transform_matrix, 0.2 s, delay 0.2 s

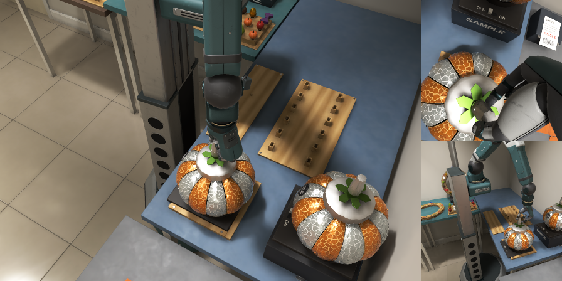R 227 -358 248, -50 33 -80, 66 -44 -60, 15, tips 15 26 124, 15 67 125, 7 45 63. Base. Camera 419 -863 978, -23 56 -79, 92 38 0
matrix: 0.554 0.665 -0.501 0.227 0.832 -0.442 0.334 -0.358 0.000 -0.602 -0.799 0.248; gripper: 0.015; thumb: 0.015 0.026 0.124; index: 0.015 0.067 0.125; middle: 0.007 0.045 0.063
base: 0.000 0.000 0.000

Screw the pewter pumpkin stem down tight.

matrix: 0.998 0.055 -0.041 0.224 0.069 -0.797 0.600 -0.359 0.000 -0.602 -0.799 0.249; gripper: 0.000; thumb: 0.016 0.035 0.122; index: 0.017 0.058 0.123; middle: 0.007 0.044 0.063
